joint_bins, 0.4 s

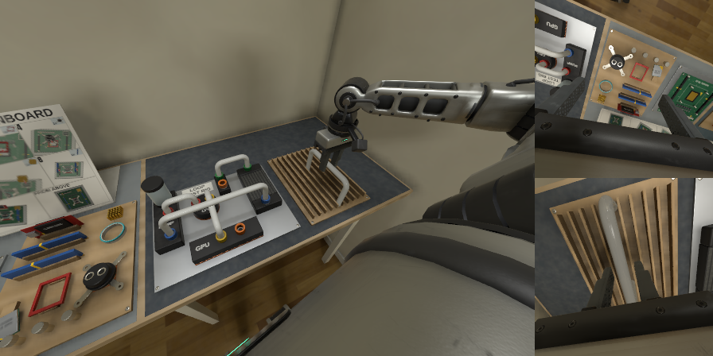R joints 105 89 -114 113 -93 82 -147, 342 -419 100, 0 0 -100, 14 99 0, 32. L joints 119 56 -97 109 -68 101 -125, 389 238 294, 0 0 -100, 0 100 0, 110. Torso joints 426. Base. Head -33 47. Camera 107 -43 471, 57 -37 -73, -54 -84 0

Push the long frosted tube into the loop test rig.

128 128 128 128 128 129 128 0 128 128 128 128 128 128 128 255 128 128 128 128 128 128
